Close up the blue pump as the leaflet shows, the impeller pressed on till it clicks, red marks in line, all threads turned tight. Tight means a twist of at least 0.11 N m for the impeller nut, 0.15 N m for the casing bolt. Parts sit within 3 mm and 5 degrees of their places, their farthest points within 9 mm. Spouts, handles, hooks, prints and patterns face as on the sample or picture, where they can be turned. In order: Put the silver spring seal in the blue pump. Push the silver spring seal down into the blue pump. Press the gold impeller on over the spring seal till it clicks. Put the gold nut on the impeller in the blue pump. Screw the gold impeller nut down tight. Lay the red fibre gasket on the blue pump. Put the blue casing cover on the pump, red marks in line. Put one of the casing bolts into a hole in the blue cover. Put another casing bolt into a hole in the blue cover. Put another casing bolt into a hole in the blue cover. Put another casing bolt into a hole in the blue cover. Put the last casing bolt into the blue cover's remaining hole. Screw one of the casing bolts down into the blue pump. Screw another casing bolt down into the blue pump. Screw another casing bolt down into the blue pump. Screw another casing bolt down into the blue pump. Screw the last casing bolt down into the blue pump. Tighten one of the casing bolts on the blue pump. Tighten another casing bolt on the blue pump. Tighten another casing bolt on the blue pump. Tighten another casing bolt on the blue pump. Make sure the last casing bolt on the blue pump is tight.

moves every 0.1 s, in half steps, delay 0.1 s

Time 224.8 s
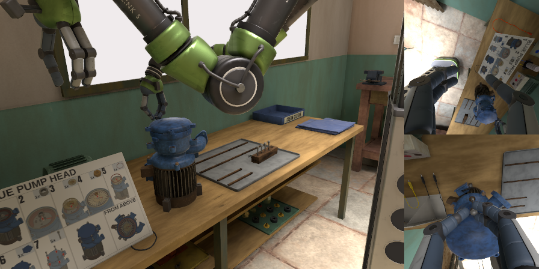C518 R449566517502600503574496567008t500486645i512510646m488511646e545505508 L436513380500600501416500554050t500534645i512467647m488467646e510519384

Ri500501500
R504498500
hold
hold
R504496500
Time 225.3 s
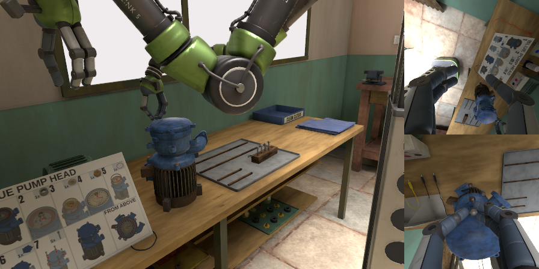C518 R449566517502600503574496567009t500486645i512511646m488513646e546505508 L436513380500600500416500554050t500534645i512467647m488467646e510519384

R504492500
R504488500
R503484502
R503480502
R503480502t500499500i500502500m500501500
